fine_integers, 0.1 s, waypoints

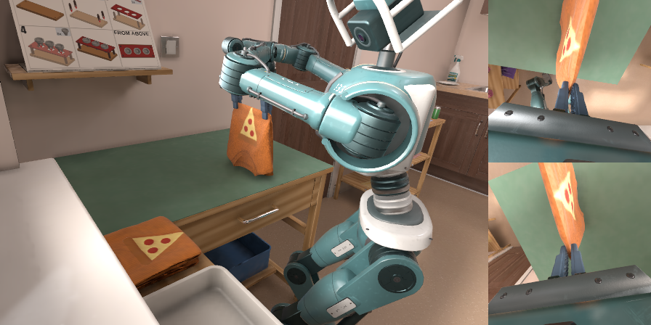R 486 -246 245, -9 -15 -98, 50 85 -18, 7. L 351 -168 243, -9 -14 -99, -51 -84 17, 7. Base. Camera 102 873 516, 27 -88 -39, -95 -32 7
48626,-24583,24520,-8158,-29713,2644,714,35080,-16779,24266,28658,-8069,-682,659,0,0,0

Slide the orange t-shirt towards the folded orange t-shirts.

49930,-22474,23376,-8192,-29740,2486,509,36462,-14651,23160,28758,-8129,-642,576,0,1,-7
